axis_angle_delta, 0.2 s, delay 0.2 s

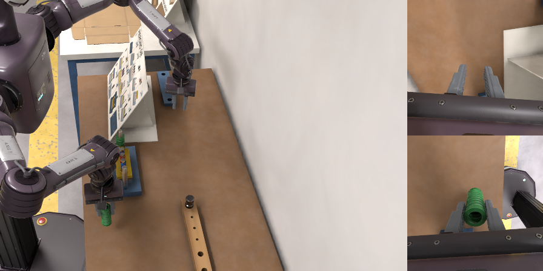R 362 -223 123, 1 0 -100, -96 -29 -1, 31. L 535 281 152, 0 0 -100, -100 0 0, 29. Base. Camera 639 -1131 1401, 0 71 -70, 99 8 8

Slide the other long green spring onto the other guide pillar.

right position: 1.4 9.0 6.3; rotation: -0.37 0.90 0.24 0.3; gripper: 0.0
left position: 0.1 0.1 -0.1; rotation: -0.92 0.38 0.07 0.1
base: 0.0 0.0 0.0
